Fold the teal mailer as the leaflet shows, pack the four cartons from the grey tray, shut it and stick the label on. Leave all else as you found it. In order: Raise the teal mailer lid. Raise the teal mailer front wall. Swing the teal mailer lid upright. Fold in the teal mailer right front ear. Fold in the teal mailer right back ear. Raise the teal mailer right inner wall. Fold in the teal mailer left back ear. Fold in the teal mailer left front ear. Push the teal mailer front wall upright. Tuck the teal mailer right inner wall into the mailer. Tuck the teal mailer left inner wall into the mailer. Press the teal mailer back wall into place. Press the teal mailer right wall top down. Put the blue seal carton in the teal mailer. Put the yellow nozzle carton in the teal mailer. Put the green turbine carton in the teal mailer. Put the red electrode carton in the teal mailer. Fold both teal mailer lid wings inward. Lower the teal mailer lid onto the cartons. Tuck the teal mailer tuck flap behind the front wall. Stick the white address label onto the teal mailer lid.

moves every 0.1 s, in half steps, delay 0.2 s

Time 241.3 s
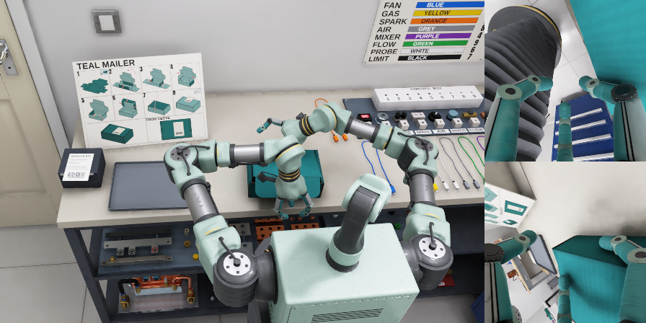C547 R532765521427567514540558429091t500448647i543536646m453524646e635728477 L550773460518598492492510599042t500530647i524486646m476486647e471725458

Ri500496501m505506500 L500498494501500501500
R503502500496504499500i500496501 L497498483513502501500
R507498501491508497500i499498501m505506501 L495498470524506501500
R510494501486510497500i501497500m505506501 L497500463533508501500
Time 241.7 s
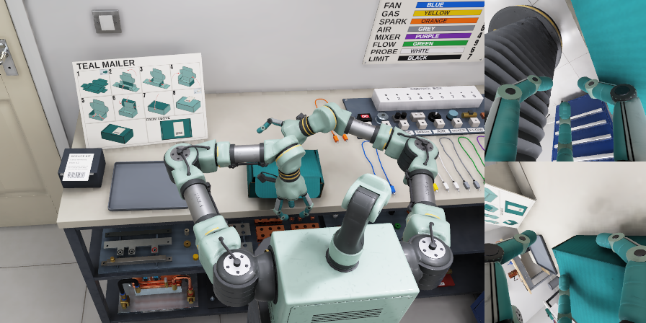C547 R532766521427567515539558429089t500448647i544530646m454525646e635729477 L550773459518598492492510599040t500528647i524486646m476486647e471725458

R510492501486510497500 L497500463537506502500
R508488500484508499500i502498500 L500504477540504502500
R506482500486504497500i502499500 L500506492540500502500
R503478497486502497500 L501508504538498501500
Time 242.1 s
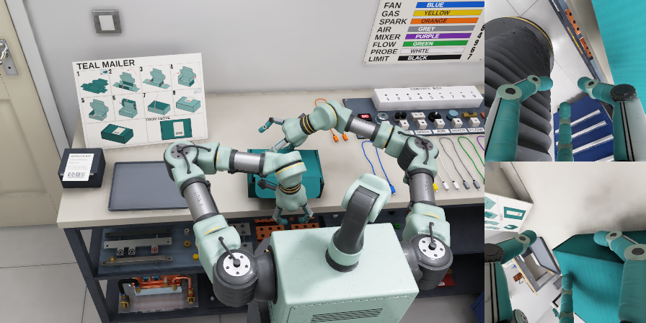C547 R533765522429569513536552422088t500448647i545526647m457530647e635728477 L549774455517598509495491600040t500528647i524486646m476486647e471723458

R500478497487500499500m501501499 L501508507535498501500
R499484496492500500500i500501500m498497499 L503504506527498501500
R500490497m497496500
Rm496496500
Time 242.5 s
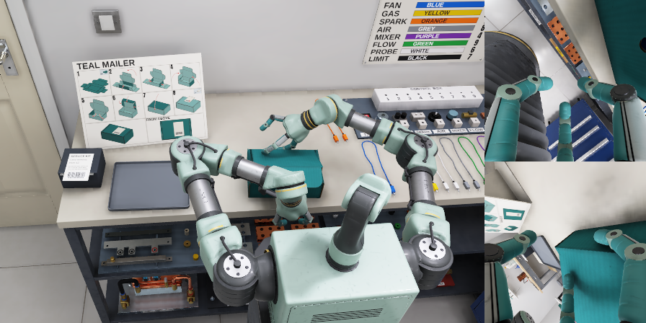C547 R534762522429570508535545418088t500448647i546526647m459531647e633726477 L549775456516594531495470595040t500528647i524486646m476486647e474720460

hold
hold
Ri499500500
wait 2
R499496496
hold
